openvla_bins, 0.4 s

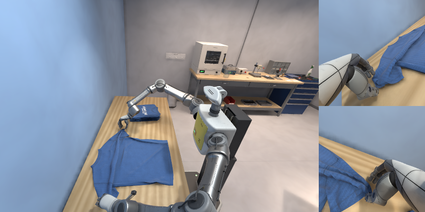R -355 211 1415, -11 92 38, -97 -19 18, 36, tips 14 24 134, 25 76 135, 7 77 135, -11 77 132. L -292 559 822, -26 68 69, 90 43 -10, 36, tips 14 -24 134, 24 -76 135, 7 -77 135, -11 -77 131. Base. Camera 963, 7 -86 -50

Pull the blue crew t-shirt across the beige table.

154 101 108 129 115 119 88 128 128 128 128 128 128 128 128 128 128 128 128 149 96 117 123 124 111 89 128 128 128 128 128 128 128 128 128 128 128 128 128 128 128
